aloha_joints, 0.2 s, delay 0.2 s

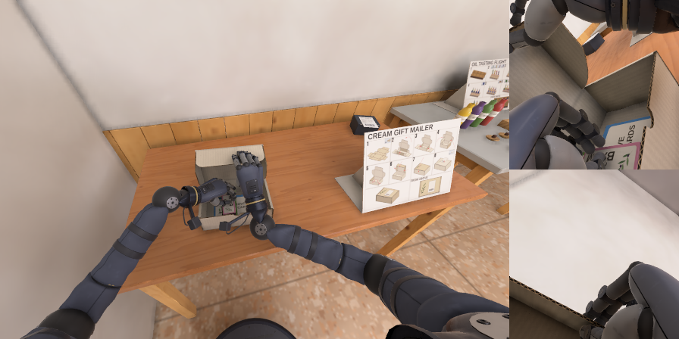R joints 28 23 -62 101 -97 -55 113, 569 -14 1009, 98 21 -1, 1 0 100, 0, tips 15 38 124, 21 50 125, 4 51 125, -12 51 123, -27 50 109. L joints 25 25 -34 102 60 -52 -27, 532 25 844, 21 -34 -92, -46 79 -40, 6, tips 16 -40 120, 20 -61 126, 4 -61 126, -12 -61 122, -28 -63 109. Torso joints 664. Base. Head -8 44. Camera 126 -12 1380, 71 -10 -69, -14 -99 0
[0.442, 0.443, -0.591, 1.785, 1.046, -0.904, -0.463, 0.06, 0.016, -0.040, 0.120, 0.020, -0.061, 0.126, 0.004, -0.061, 0.126, -0.012, -0.061, 0.122, -0.028, -0.063, 0.109, 0.488, 0.393, -1.075, 1.768, -1.691, -0.955, 1.972, 0.00, 0.015, 0.038, 0.124, 0.021, 0.050, 0.125, 0.004, 0.051, 0.125, -0.012, 0.051, 0.123, -0.027, 0.050, 0.109, 0.664, 0.000, 0.000, 0.000, -0.138, 0.768]

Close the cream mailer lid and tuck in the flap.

[0.433, 0.439, -0.603, 1.746, 1.051, -0.898, -0.491, 0.46, 0.015, -0.002, 0.125, 0.021, -0.061, 0.126, 0.004, -0.061, 0.126, -0.012, -0.061, 0.122, -0.028, -0.063, 0.109, 0.507, 0.375, -1.090, 1.677, -1.723, -0.967, 2.054, 0.00, 0.019, 0.071, 0.107, 0.020, 0.034, 0.117, 0.004, 0.046, 0.122, -0.011, 0.041, 0.118, -0.028, 0.050, 0.109, 0.663, 0.000, 0.000, 0.000, -0.139, 0.768]
